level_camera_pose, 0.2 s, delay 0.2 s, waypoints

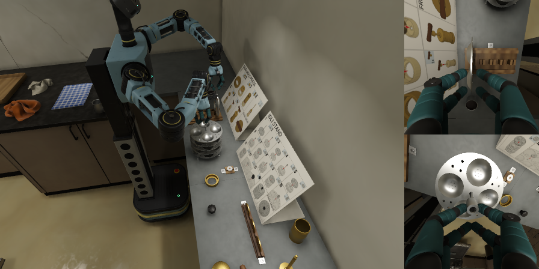R -37 724 853, -4 99 -14, 53 -10 -84, 13, tips 19 -14 130, 19 16 130, -19 6 128, -19 -6 128. L 50 733 1176, 2 99 -14, -99 0 -14, 15, tips 19 16 131, 19 -16 131, -19 -15 131, -19 15 131. Base. Camera 945, -3 69 72, 100 5 0
R491681463496599486553490416013t500500500i500500500m500500500r500500500 L512683544502599486401500486015t500500500i500500500m500500500r500500500 B500500500

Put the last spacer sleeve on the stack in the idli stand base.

R491683463496599486553490416000t500509497i500486495m500494498r500506497 L513683544503599486401501486015t500499500 B500501500
